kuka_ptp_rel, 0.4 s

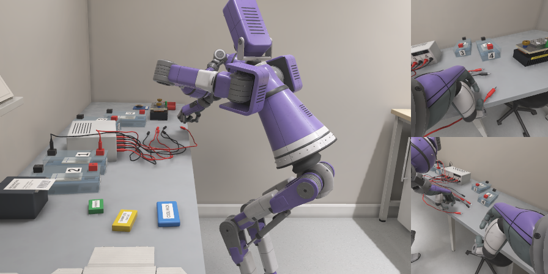R joints 102 64 -49 90 113 -84 -19, 505 -260 153, -27 22 -94, 63 78 0, 10, tips 17 29 107, 18 65 108, 7 44 74, -10 40 66. L joints 131 12 -110 126 51 -98 166, 453 -29 39, 26 -30 -92, -76 -65 0, 10, tips 17 -29 106, 18 -65 108, 7 -43 74, -10 -40 66. Torso joints 312. Base. Camera -608 1590 518, 49 -83 -27, -85 -52 4

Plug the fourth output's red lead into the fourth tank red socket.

R: PTP_REL {A1 -0.24, A2 0.01, A3 -0.09, A4 0.07, A5 -0.06, A6 0.21, A7 -0.07}
R: GRIP(9.7)
L: PTP_REL {A1 -6.93, A2 -3.64, A3 0.66, A4 -12.65, A5 -2.44, A6 -0.74, A7 -0.28}
L: GRIP(9.8)
SET_torso({t1 1.8})
